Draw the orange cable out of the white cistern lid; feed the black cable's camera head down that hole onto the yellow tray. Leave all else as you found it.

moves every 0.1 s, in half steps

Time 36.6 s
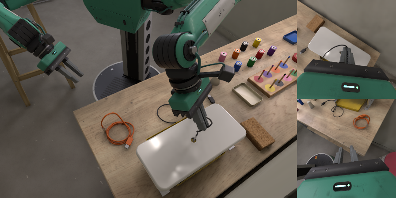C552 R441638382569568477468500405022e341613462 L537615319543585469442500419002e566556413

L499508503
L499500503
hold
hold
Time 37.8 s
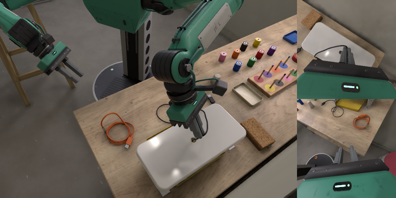C552 R441638382569568477468500405022e341613462 L537626319543585469442500419002e567559411

L506536521
L504534522
L502534521
L499534520
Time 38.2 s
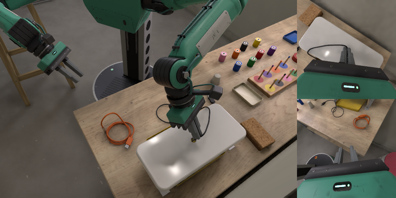C552 R441638382569568477468500405022e341613462 L539634323543585469442500419002e570561411

L498530516
L496522512
L496512510
L498504505
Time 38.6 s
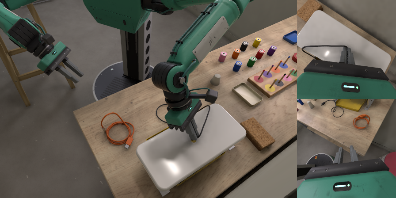C552 R441638382569568477468500405022e341613462 L538640325543585469442500419002e571562411

hold
hold
hold
L499496503500500500520
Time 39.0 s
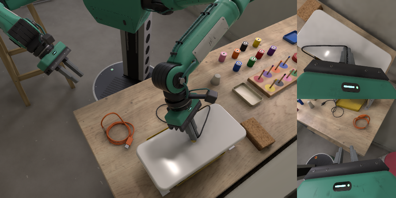C552 R441638382569568477468500405022e341613462 L538640325543585469442500419003e571563411

hold
hold
hold
L496496506497500499500
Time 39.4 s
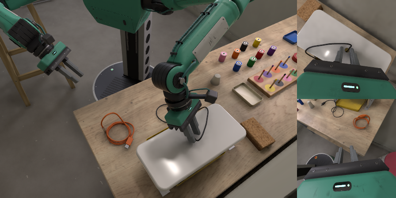C552 R441638382569568477468500405022e341613462 L538640325543585469442500419022e571563411

L492492507
L482486514496500495500
L468480523494500491500
L454478531494500490500
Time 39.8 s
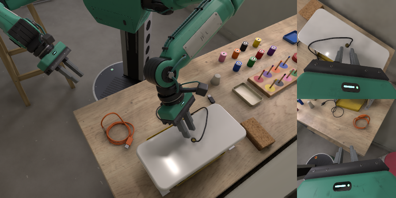C552 R441638382569568477468500405022e341613462 L533637329547582466441500419022e568560411

L441478535490500487500e464490486
L434480535490500485500e469508476
L431486536490500485500e464516469
L430488535490500487500e459516467
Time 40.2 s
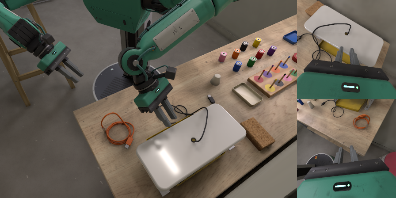C552 R441638382569568477468500405022e341613462 L518634336555573460441500419022e562559407

L434488533490498487500e450506473
L447488528491498488500e449496481
L463492519494500491500e459492489
L480494510
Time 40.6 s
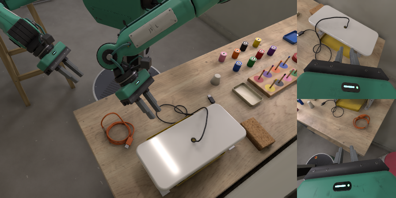C552 R441638382569568477468500405022e341613462 L508632341561567457442500419022e553559404

hold
hold
hold
hold
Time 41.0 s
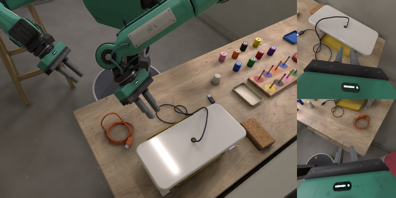C552 R441638382569568477468500405022e341613462 L508633341560567457442500419022e552559403

hold
hold
hold
hold
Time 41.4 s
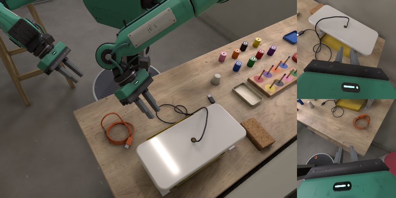C552 R441638382569568477468500405022e341613462 L508633341560567457442500419022e552559403

hold
hold
hold
hold
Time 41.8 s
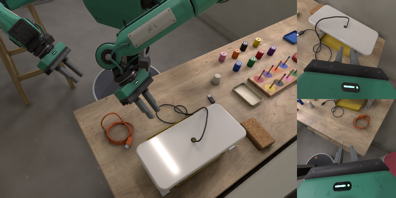C552 R441638382569568477468500405022e341613462 L508633341560567457442500419022e552559403

done
